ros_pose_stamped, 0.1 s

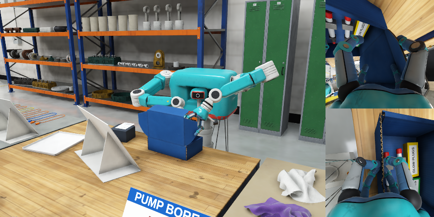R 414 87 858, 30 48 -82, 69 -71 -16, 1, tips 0 -6 116, 10 0 118, 0 9 118, -9 0 117. L 544 160 962, 49 -44 -75, 39 88 -26, 92, tips 0 53 123, 52 0 123, 0 -52 123, -51 0 123. Base. Camera 1795 788 1454, -82 -51 -26, -53 85 -2
right_pose: {position: {x: 0.4136, y: 0.0871, z: 0.8576}, orientation: {x: -0.894, y: -0.337, z: -0.238, w: 0.178}}
right_gripper: {position: 0.0014}
right_thumb: {thumb_x: 0.0000, thumb_y: -0.0056, thumb_z: 0.1160}
right_index: {index_x: 0.0101, index_y: 0.0000, index_z: 0.1181}
right_middle: {middle_x: 0.0000, middle_y: 0.0092, middle_z: 0.1177}
right_ring: {ring_x: -0.0089, ring_y: 0.0000, ring_z: 0.1169}
left_pose: {position: {x: 0.5440, y: 0.1600, z: 0.9618}, orientation: {x: 0.149, y: 0.924, z: -0.191, w: 0.297}}
left_gripper: {position: 0.0918}
left_thumb: {thumb_x: 0.0000, thumb_y: 0.0532, thumb_z: 0.1227}
left_index: {index_x: 0.0521, index_y: 0.0000, index_z: 0.1231}
left_middle: {middle_x: 0.0000, middle_y: -0.0520, middle_z: 0.1230}
left_ring: {ring_x: -0.0511, ring_y: 0.0000, ring_z: 0.1228}
base: {forward: 0.0000, left: 0.0000, turn_left: 0.000}

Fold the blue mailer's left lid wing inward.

right_pose: {position: {x: 0.4136, y: 0.0874, z: 0.8581}, orientation: {x: -0.892, y: -0.339, z: -0.241, w: 0.176}}
right_gripper: {position: 0.0000}
right_thumb: {thumb_x: 0.0000, thumb_y: 0.0004, thumb_z: 0.1120}
right_index: {index_x: -0.0139, index_y: 0.0040, index_z: 0.0980}
right_middle: {middle_x: -0.0010, middle_y: -0.0148, middle_z: 0.0967}
right_ring: {ring_x: 0.0131, ring_y: 0.0040, ring_z: 0.0989}
left_pose: {position: {x: 0.5447, y: 0.1539, z: 0.9613}, orientation: {x: 0.095, y: 0.930, z: -0.177, w: 0.309}}
left_gripper: {position: 0.0894}
left_thumb: {thumb_x: 0.0000, thumb_y: 0.0503, thumb_z: 0.1238}
left_index: {index_x: 0.0518, index_y: 0.0000, index_z: 0.1230}
left_middle: {middle_x: 0.0000, middle_y: -0.0528, middle_z: 0.1230}
left_ring: {ring_x: -0.0545, ring_y: 0.0000, ring_z: 0.1230}
base: {forward: -0.0001, left: 0.0000, turn_left: 0.000}
